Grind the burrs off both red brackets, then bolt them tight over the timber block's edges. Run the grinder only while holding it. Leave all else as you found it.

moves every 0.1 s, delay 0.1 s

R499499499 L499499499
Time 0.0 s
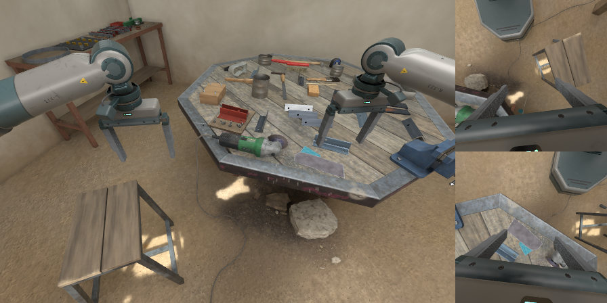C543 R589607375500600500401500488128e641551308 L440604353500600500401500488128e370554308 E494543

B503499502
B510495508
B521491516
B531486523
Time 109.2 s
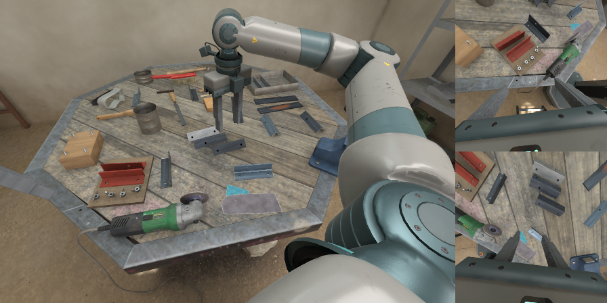C544 R498596379500600500578500563059e586546370 L380606324538590518585473455126e348551233 E461544

B526469427
B524472433
B521476442
B518481452
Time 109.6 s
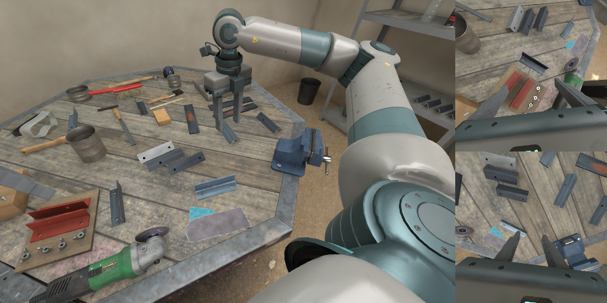C544 R498596379500600500578500563059e584546369 L380606324538591518585473455126e348550231 E461544

B513486464
B508491477
B504496490
hold
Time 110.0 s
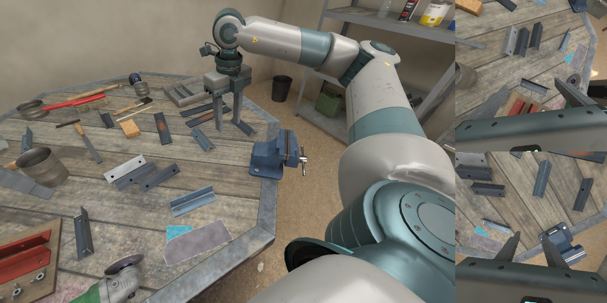C544 R498596379499600500578500563059e581546369 L380606323538591518585473455126e347550226 E461544

hold
hold
hold
hold
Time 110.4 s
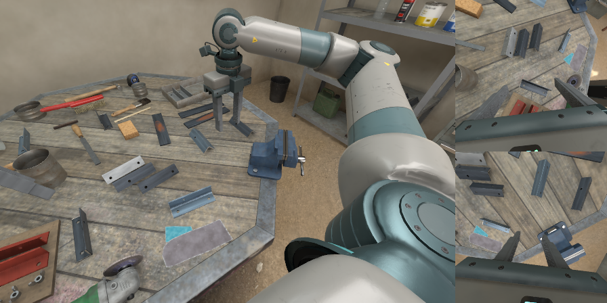C544 R498596379500600500578500563059e581546370 L380606324538591518585473455126e348551227 E461544

hold
hold
E502500
E518501
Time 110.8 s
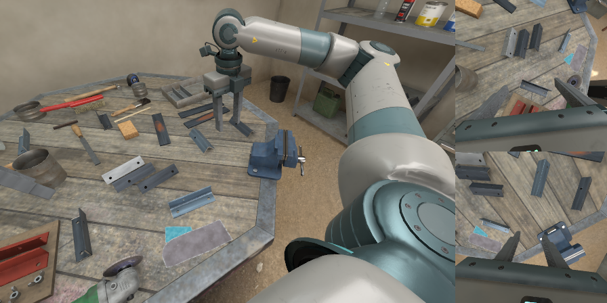C544 R498596379500600500578500563059e581546370 L380606324538591518585473455126e348551227 E462544

E546503
E581505
E611507
E629508
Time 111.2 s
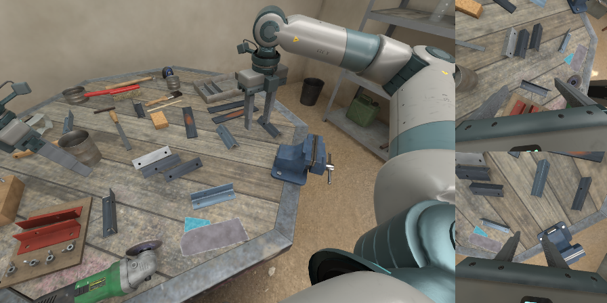C545 R539596374500600500592500540059e616546343 L410605353542591507570473434126e352550268 E477545

E631509
E617508
E588506
E552503
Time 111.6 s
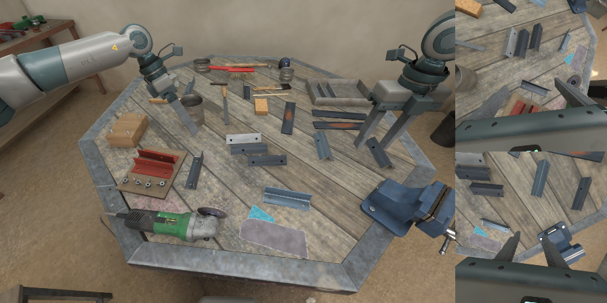C547 R604595336500600500599500490059e656545271 L482605381540591486528473408126e390550335 E507547

hold
hold
hold
hold
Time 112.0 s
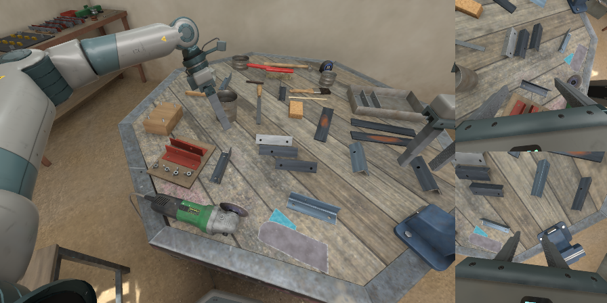C547 R613595327500600500598500481059e659545258 L495604382539591482520473406126e399549344 E511547

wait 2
L489500505501495502500
L477502513502489504500
L459504525503479508500
L444506534504471510500
